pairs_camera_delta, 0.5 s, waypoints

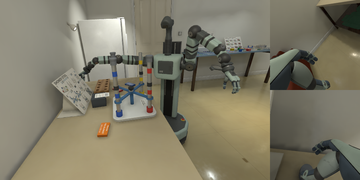R -558 -91 1345, -12 99 1, -92 -11 37, 57, tips 13 4 104, 20 74 105, 5 74 105, -8 34 55. L 595 -2 823, 6 91 40, -21 -38 90, 57, tips 13 -4 104, 20 -74 105, 5 -74 105, -8 -34 55. Base. Camera 521, -5 -92 -40

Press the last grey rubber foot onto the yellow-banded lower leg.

R: position x=+2 y=+18 z=+14 grip=+1 thumb thumb_x=+0 thumb_y=+0 thumb_z=+0 index index_x=+0 index_y=+0 index_z=+0 middle middle_x=+0 middle_y=+0 middle_z=+0 ring ring_x=+0 ring_y=+0 ring_z=-1 | L: position x=+0 y=+0 z=+0 grip=+1 thumb thumb_x=+0 thumb_y=-1 thumb_z=+0 index index_x=+1 index_y=+0 index_z=+0 middle middle_x=+0 middle_y=+0 middle_z=+0 ring ring_x=+0 ring_y=+0 ring_z=+0
